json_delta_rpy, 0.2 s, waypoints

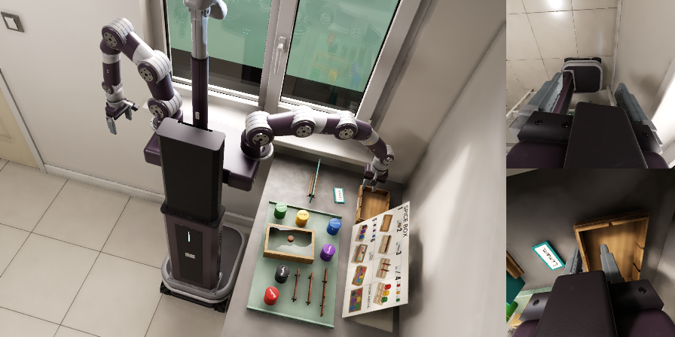R 237 -694 82, 0 0 -100, 4 -100 0, 35. L 103 431 197, 0 0 -100, 98 -20 0, 94. Base. Camera -1022 -373 1544, 62 11 -77, 28 -96 9

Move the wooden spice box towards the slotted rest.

{"right": {"position": {"x": -14.5, "y": 5.1, "z": -0.2}}, "left": {"position": {"x": 0.0, "y": -0.2, "z": 0.1}}}
